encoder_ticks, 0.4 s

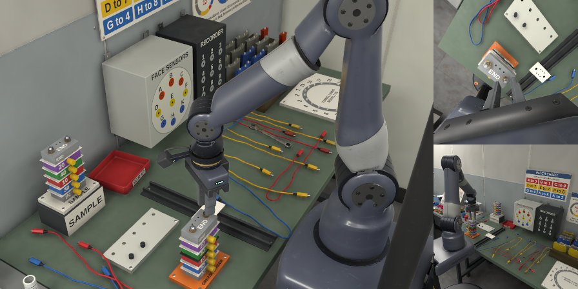R joints -26 18 113 0 49 146, 348 138 182, 1 0 -100, 86 -51 1, 24. Torso joints 516. Base. Camera -93 826 943, 42 -69 -59, -85 -52 1
1756,2250,3333,2046,2605,3711,24,516,0,0,2048

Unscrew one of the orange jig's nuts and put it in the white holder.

1753,2274,3344,2046,2571,3714,24,516,0,0,2048
